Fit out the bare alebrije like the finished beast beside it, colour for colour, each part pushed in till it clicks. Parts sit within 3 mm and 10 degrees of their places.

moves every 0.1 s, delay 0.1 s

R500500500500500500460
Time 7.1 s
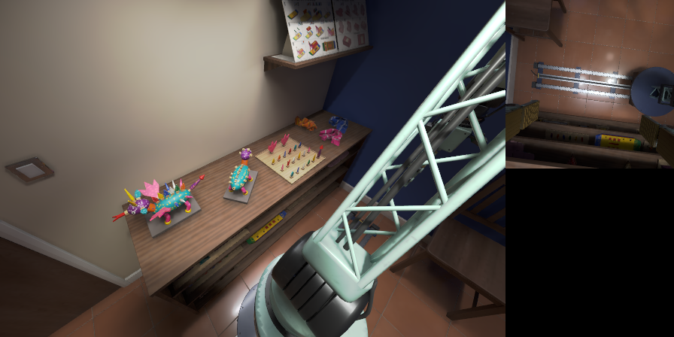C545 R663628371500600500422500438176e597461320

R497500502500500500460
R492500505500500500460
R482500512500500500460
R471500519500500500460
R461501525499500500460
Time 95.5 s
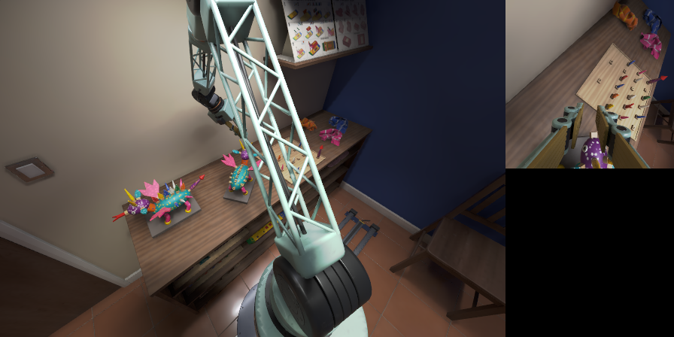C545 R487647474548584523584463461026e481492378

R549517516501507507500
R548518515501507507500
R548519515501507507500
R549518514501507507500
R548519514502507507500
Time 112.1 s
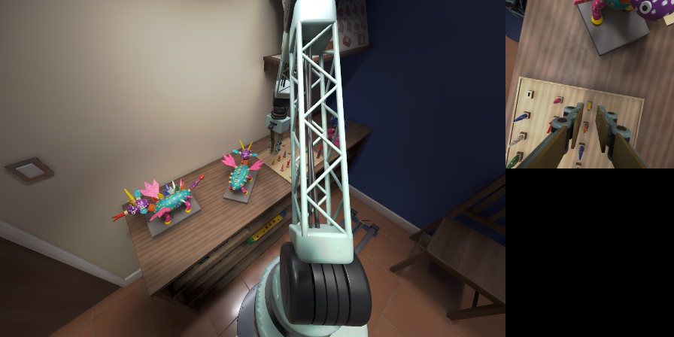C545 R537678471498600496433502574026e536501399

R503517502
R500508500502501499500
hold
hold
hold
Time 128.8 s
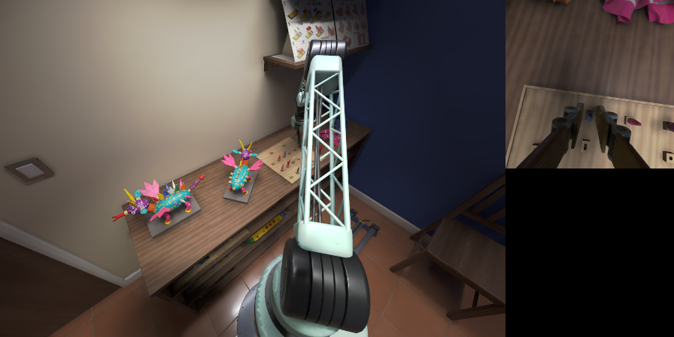C545 R594697520519597516565500424026e561537418

hold
R500500500
R500500500500500500474
hold
hold
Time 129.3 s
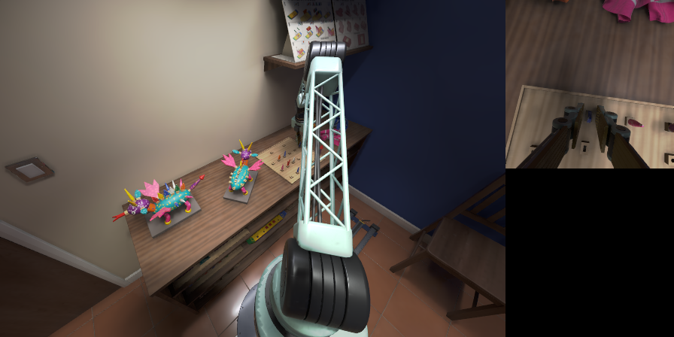C545 R595697520519597517565500424020e562538418

hold
hold
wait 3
R500495500
R500490500
R499485499501501500500
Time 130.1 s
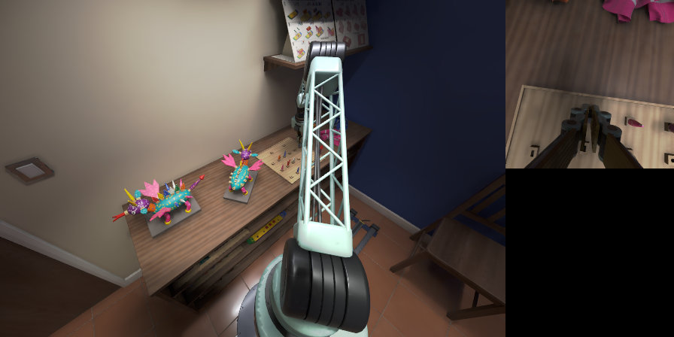C545 R595697520519597517565500424005e561538418

R497484496502503500500
R493483489503508501500
R487482482505512503500
R480484474505515504500
R474484469504516504500
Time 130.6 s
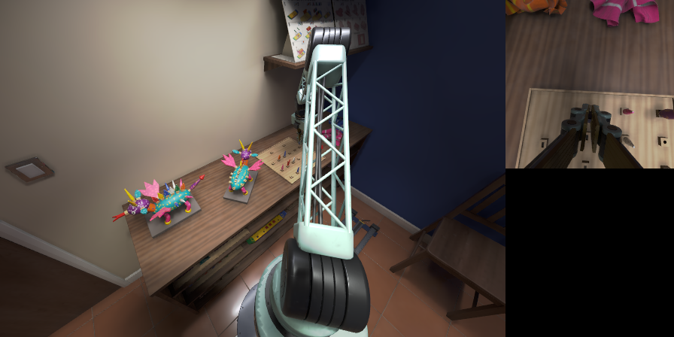C545 R592688516520596520557506418005e559527413

R469484468502517504500
R466484468500518505500
R465483470498519505500
R464482472497519504500
R464481476495518502500
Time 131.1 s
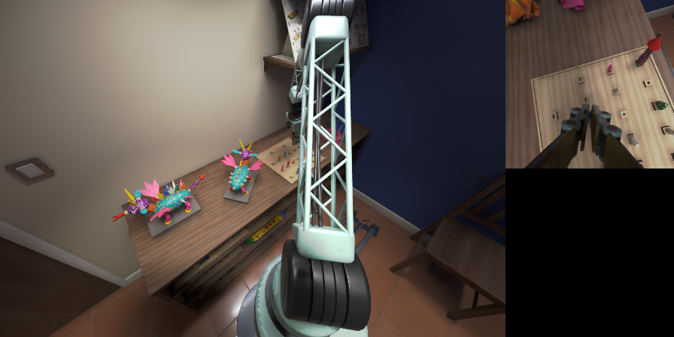C545 R575679500519596521527516405005e550510404

R465481479494518502500
R466480482494519502500
R466478484494519502500
R465476485494518502500
R466477485494518502500
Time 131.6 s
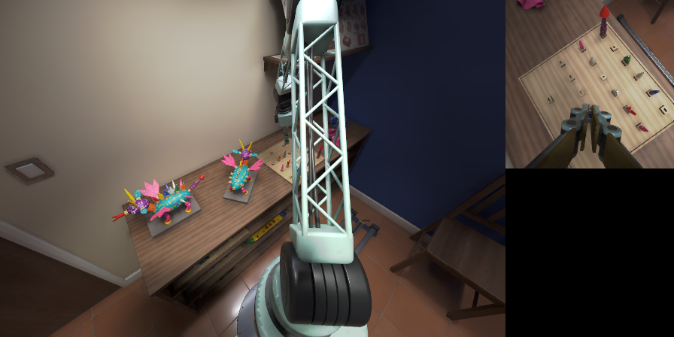C545 R557669489521597509494510401005e537502399

R467476485495518502500
R466475485495519502500
R465475484495519502500
R465476484495518503500
R465474483496518503500
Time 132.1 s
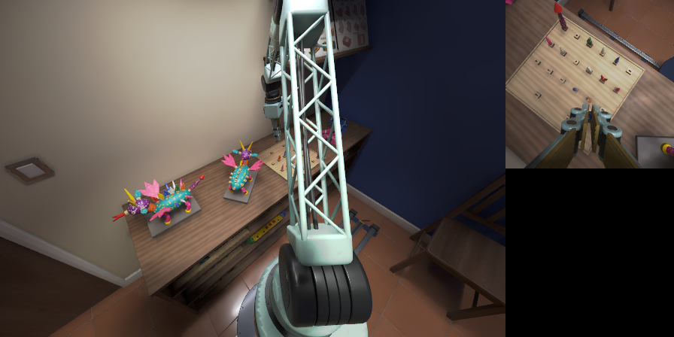C545 R539656480520598496461504408005e527496394

R466473482496519503500
R465474481496519503500
R464475481497519502500
R464475480497519502500
R463476479497519502500
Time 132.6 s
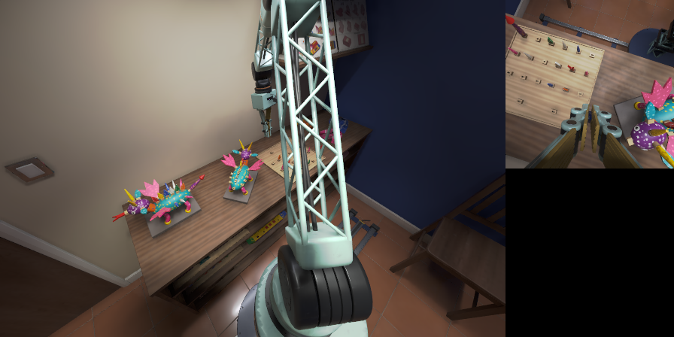C545 R521642470513598487432499427005e520489387

R464477478497519503500
R464479476498518503500
R466482474498518502500
R467486472497519502500
R468493468496519502500
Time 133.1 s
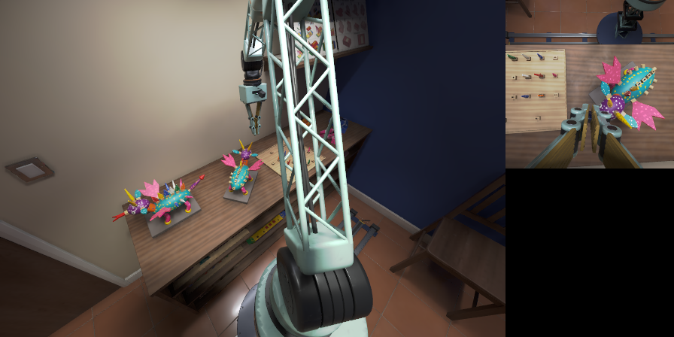C545 R503631458506598482411497454005e514481378

R471501465496519501500
R475511461496519501500
R478519459496518500500
R482527459496518500500
R484531460496518500500
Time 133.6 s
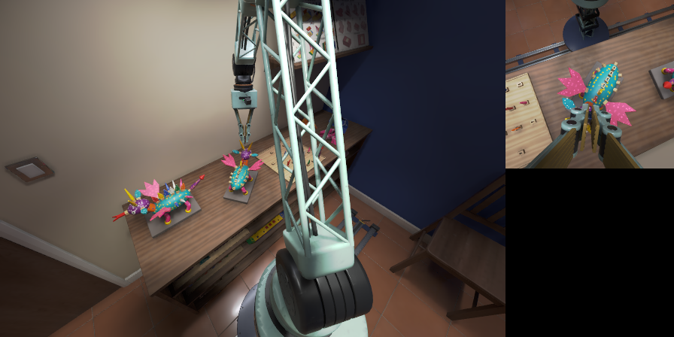C545 R489633439500597477401496487005e510475370

R488535462496518499500
R490537466497518499500
R493536475498516499500
R496531485499512499500
R498522493500508500500
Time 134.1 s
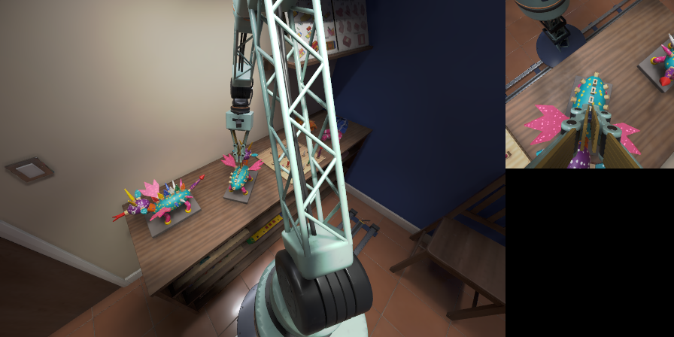C545 R483652420495596474402500519005e506478372

R499514497500504500500
hold
R500502500
hold
hold
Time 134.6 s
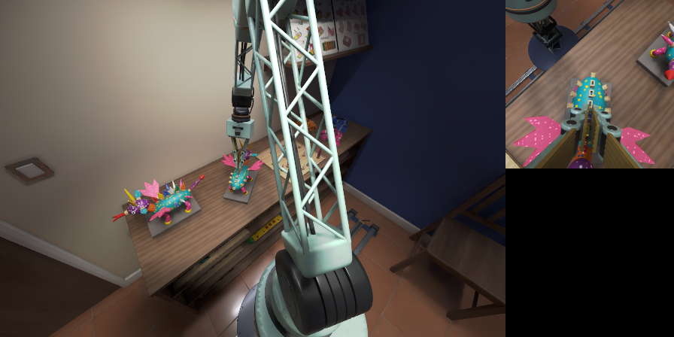C545 R482658418493596474404500527005e506480375

R500501500
R500502500
R500503500
R500503500
R500503500
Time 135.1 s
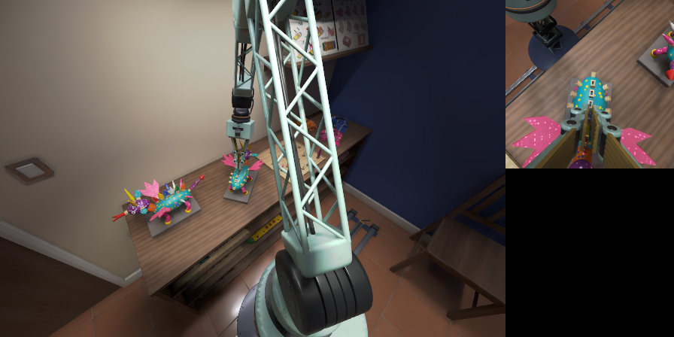C545 R482659418493596474404500526005e505481375

R500503500
hold
hold
hold
R500502500
R500505500
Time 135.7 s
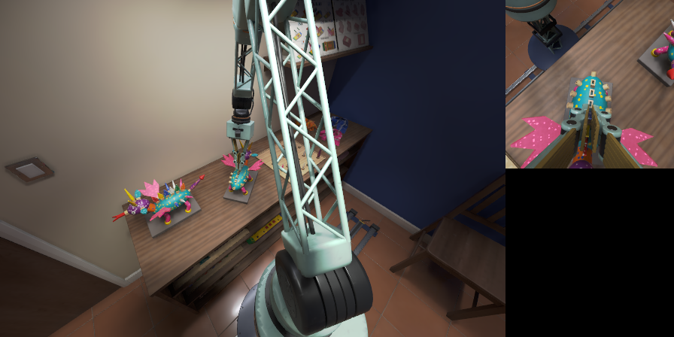C545 R482660418493596474404500526005e505481376

R500507500
R500508500
hold
hold
hold
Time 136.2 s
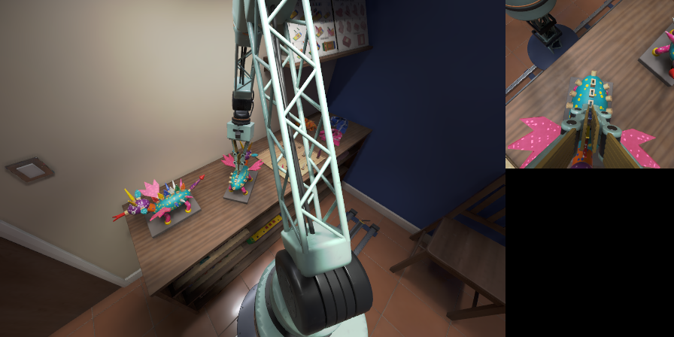C545 R482662418493596474404500526005e505482377

R499502500
R499499500
R500498500
hold
hold
R500500500
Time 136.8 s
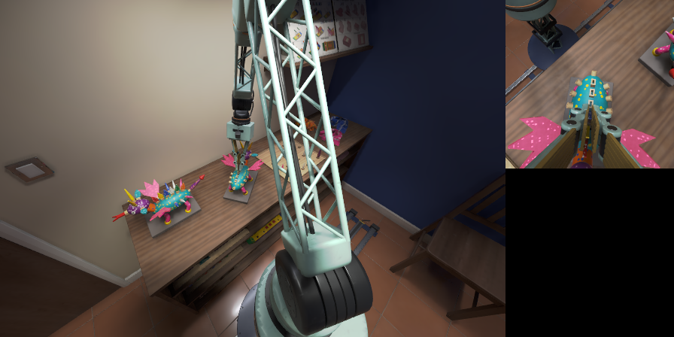C545 R482662418493596474404500526005e505482377

hold
hold
hold
R500500500500500500510
hold
hold
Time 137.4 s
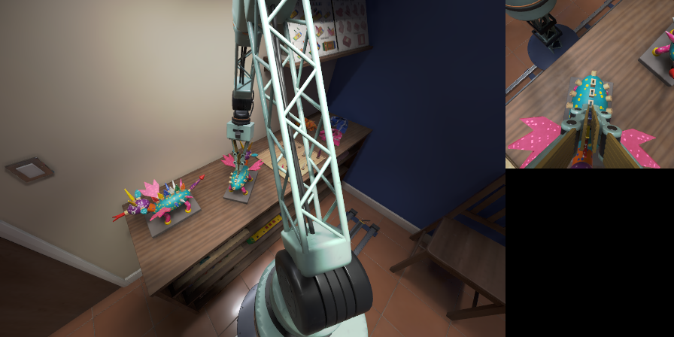C545 R482662418493596474404500526005e505482377

hold
hold
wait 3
R500493502
R500484504
R502475506
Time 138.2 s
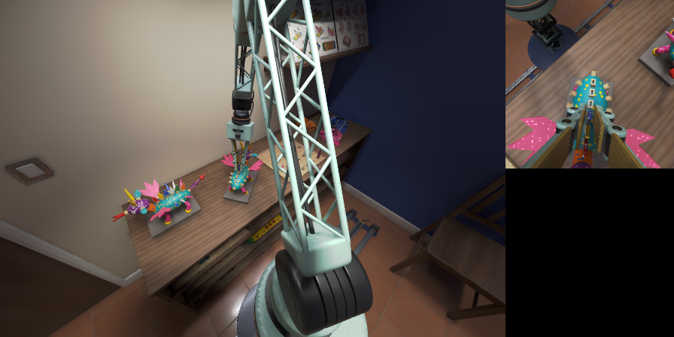C545 R482661418493596474404500526016e505482376

R504470509501501500500
R509468514504503502500
R515466519507505503510
R522464524509506504500
R525463528509506504500
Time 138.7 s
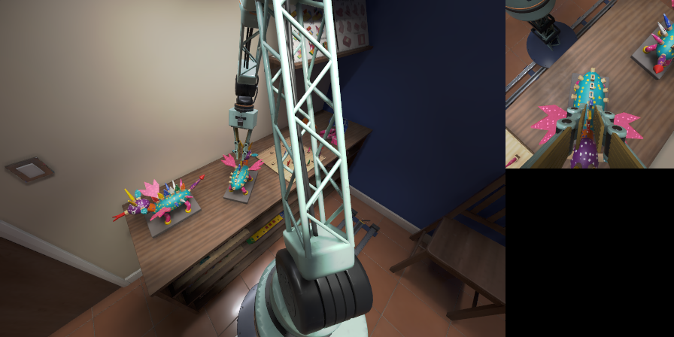C545 R486645425490598480405496530018e511473367

R529464531509506503500
R532469533508506502500
R534480535507506501500
R536492536506506500500
R537507536505506499500
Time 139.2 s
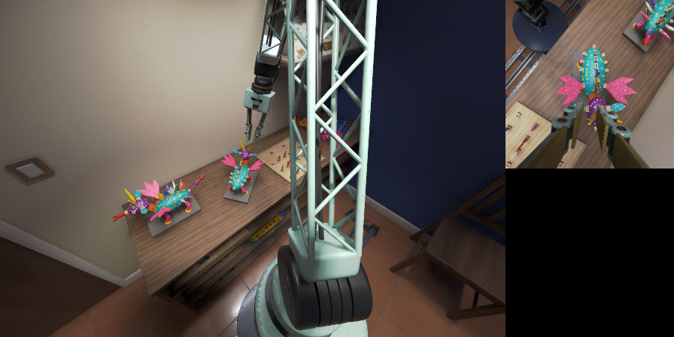C545 R501628441483598496409486539026e525465358

R539518535504507498500
R539528531503507496500
R538533527502507495500
R538536522501508495500
R539537520501508495500
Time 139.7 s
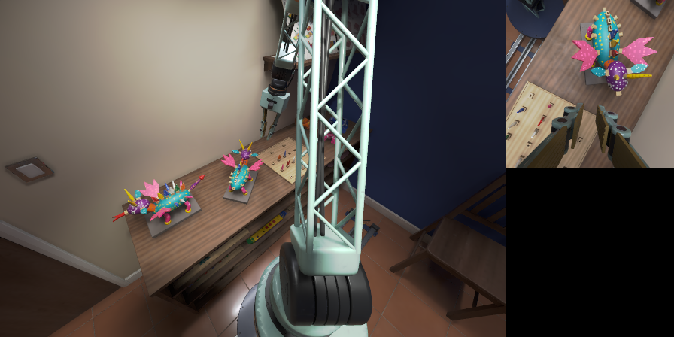C545 R522638458486599502414486549026e534473370

R540537517500508495500
R542536515499508495500
R544536515499508495500
R544535513499508495500
R544533512499508495500
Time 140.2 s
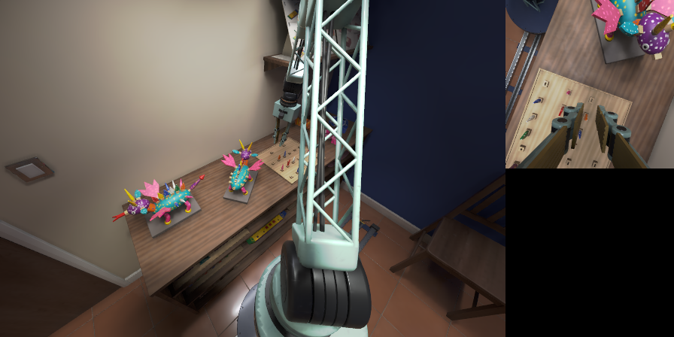C545 R544656467492600501421493561026e543487385

R545533512499508495500
R544535511499508495500
R542535511500507495500
R535534508501507496500
R527530505502506497500
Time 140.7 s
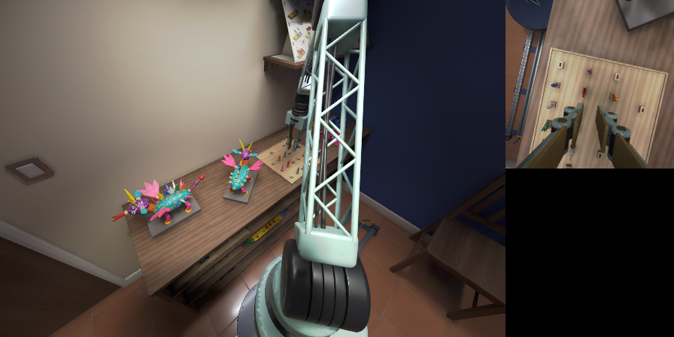C545 R567673474498600498430500572026e555502397

R515524503
R506516502502501498500
R500508500
hold
hold
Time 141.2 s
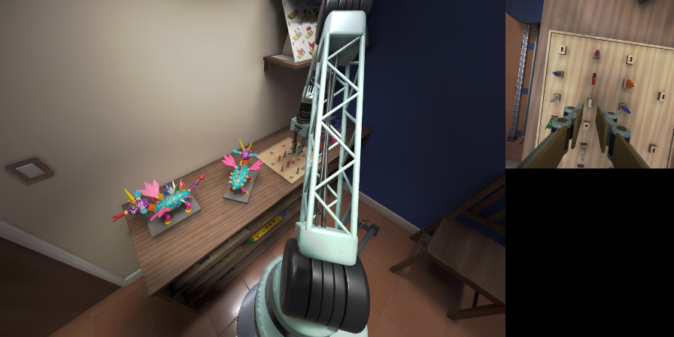C545 R575684475500600500435500576026e560509401

hold
R500505500
R500509500
R500518500
R500523500
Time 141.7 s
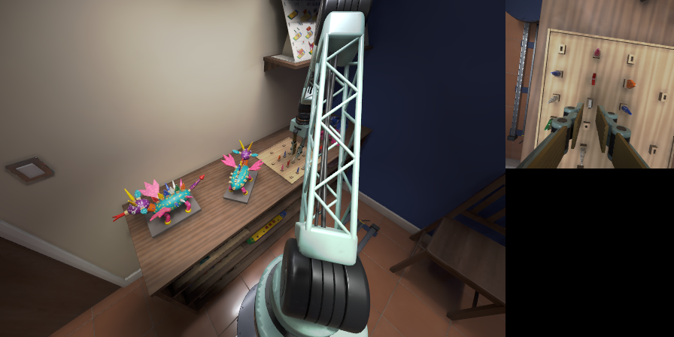C545 R575686475500600500435500576026e560509402

R501525500500501500500
R500521500
R500515499500500500500
R500510500
hold
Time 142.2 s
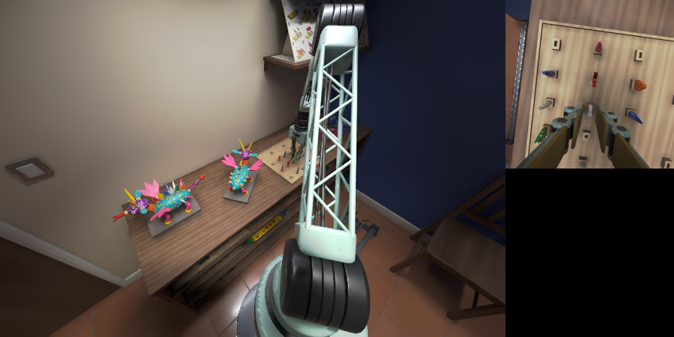C545 R575697475500600499435500576026e561517407

R500501500
hold
R500500500500500500474
hold
hold
hold
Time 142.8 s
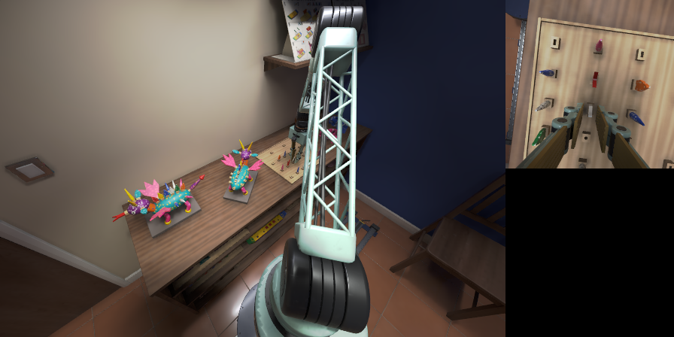C545 R575698475500600500435500576023e561518407

hold
hold
hold
hold
R500496500
R500490500
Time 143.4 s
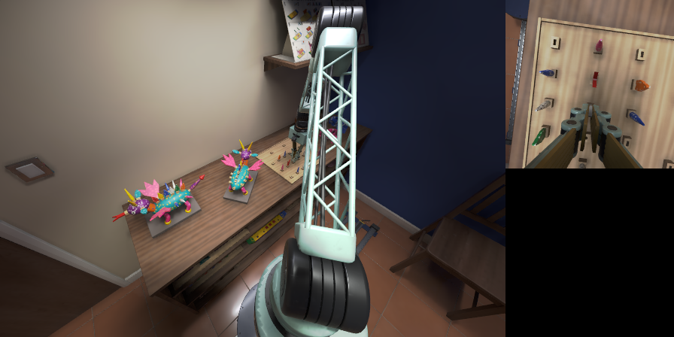C545 R575698475500600500435500576005e561518407

R499484500500498500500
R499481501500495500500
R497481501500491500500
R494481501501486499500
R491480500501483499500
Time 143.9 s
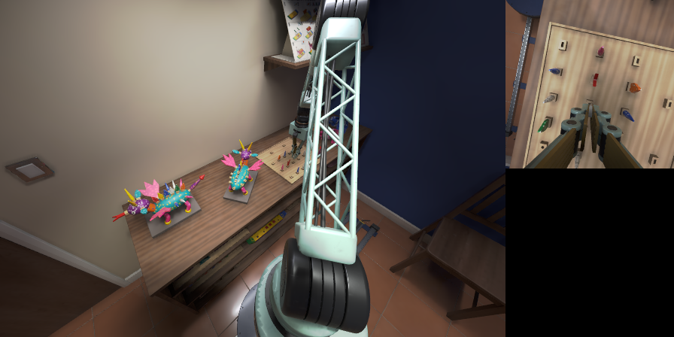C545 R574689476500600501428500569005e560512404

R490479500501482499500
R488480499500482499500
R486480498500481499500
R485481496500481499500
R484482495500482500500
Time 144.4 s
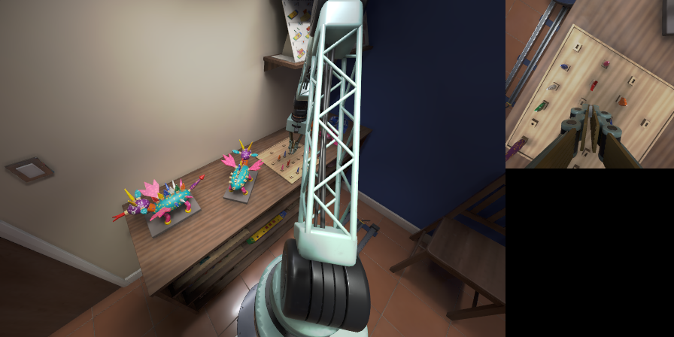C545 R567678475502600503409501541005e555504399

R483483494500482500500
R482483494500481500500
R482483493500481500500
R482484493500482500500
R481484492500482500500
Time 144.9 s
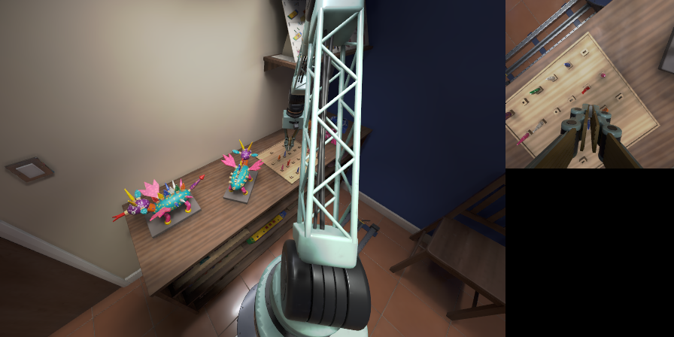C545 R559670472502600505401501510005e548495392

R481484492500482500500
R481483492500482500500
R482484491499481500500
R481484491500481500500
R481484491500482500500
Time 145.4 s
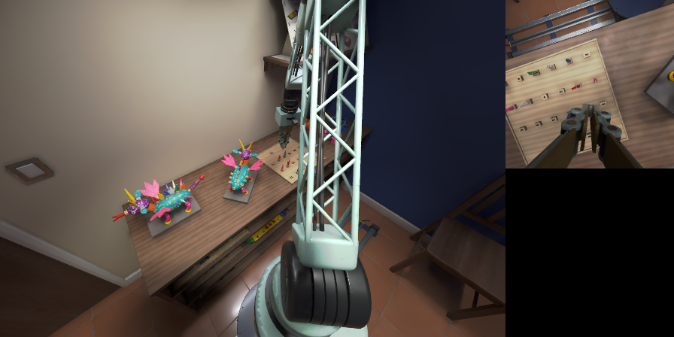C545 R548660467501600507404503473005e542487385

R481484490500482500500
R482484491500481500500
R482484490500481500500
R482484490500482501500
R482484489499482501500
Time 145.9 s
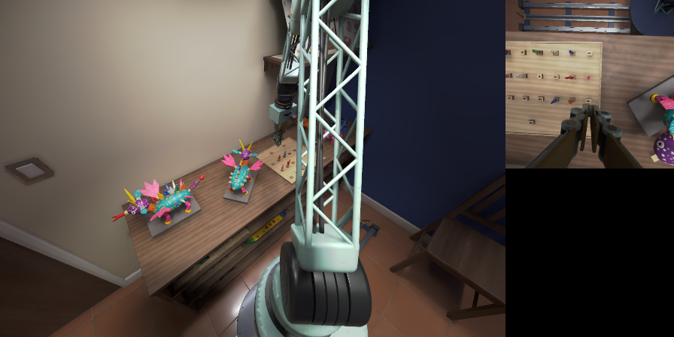C545 R538652462500600508419505441005e537480378

R482484489499481501500
R482484489500481500500
R482484488500482500500
R483484488500482501500
R483485488500481501500
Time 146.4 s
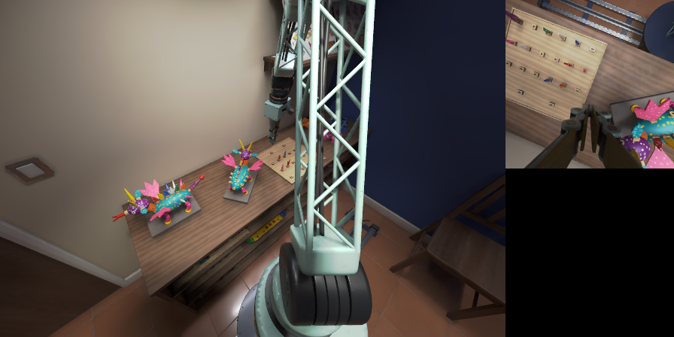C545 R529643456497600508444505418005e533473369

R484485488500481501500
R484485488500482501500
R484486488500482501500
R484486487500482500500
R485486487500481500500
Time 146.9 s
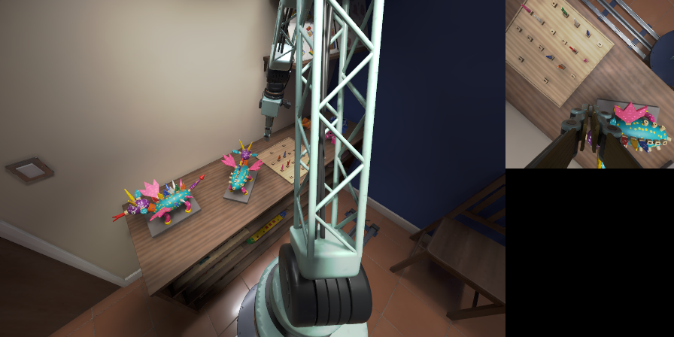C545 R520635449494599508475507403005e529467361

R486487487500481500500
R486490486500482500500
R484493486500482500500
R483497484499481500500
R482501482499481499500
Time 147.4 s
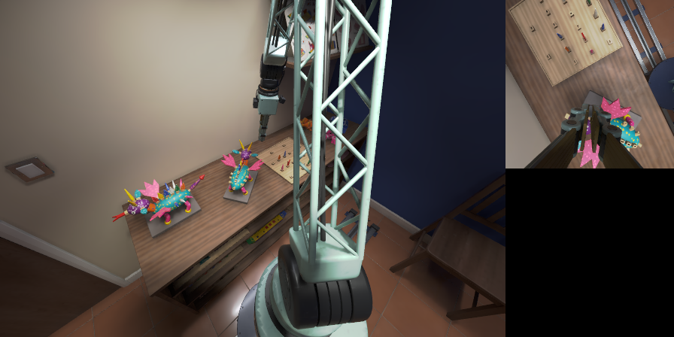C545 R512629442493599507510508401005e526462353

R481505482499482499500
R480505480500482498500
R481507480500481498500
R480509480500481498500
R480510479500482498500
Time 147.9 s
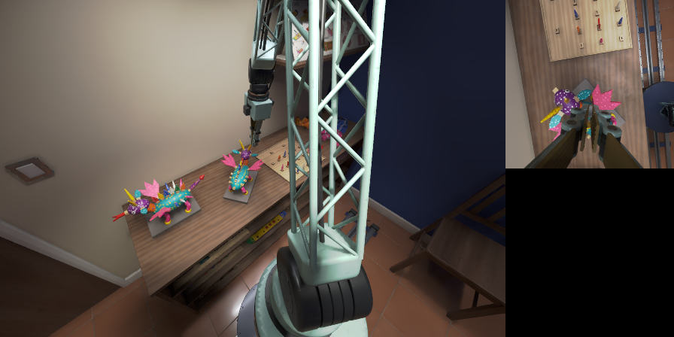C545 R502632432495600505544507410005e521461350

R480511479500482497500
R480512478500482497500
R480513479501482497500
R481515479501482497500
R481516480501482497500
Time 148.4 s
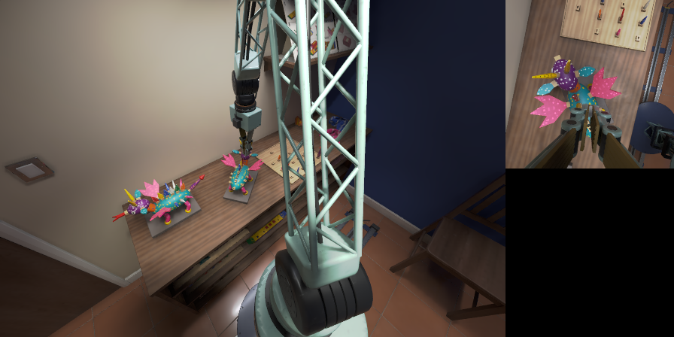C545 R491639420499600506571505430005e512460347

R482518482501482497500
R484520483500482497500
R485523486501482498500
R487526490501482499500
R491524494500485499500
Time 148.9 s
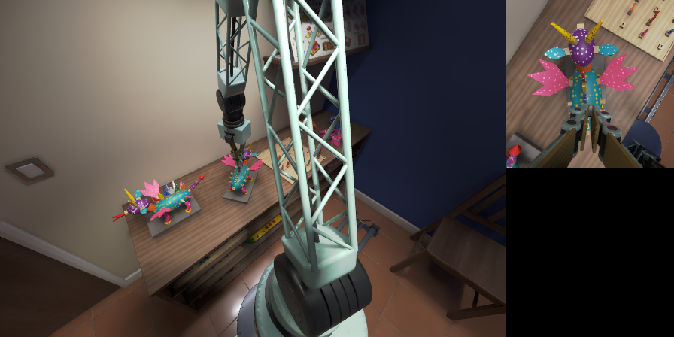C545 R482650412503600508591501458005e503463349

R494522497500488500500
R497517499500492500500
R499511500500496500500
R500506500500498500500
hold
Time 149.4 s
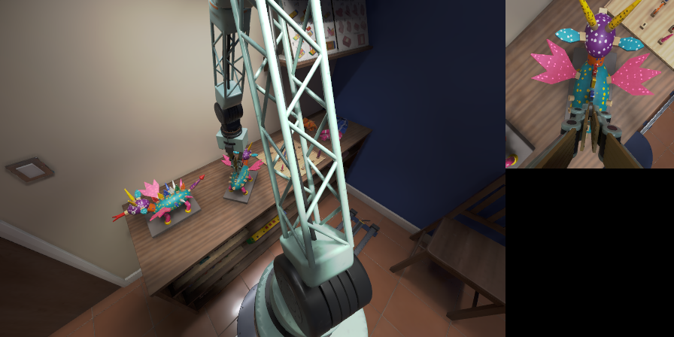C545 R480659411503600509596500473005e498468356

hold
hold
R500501501
R500502501
R500503501
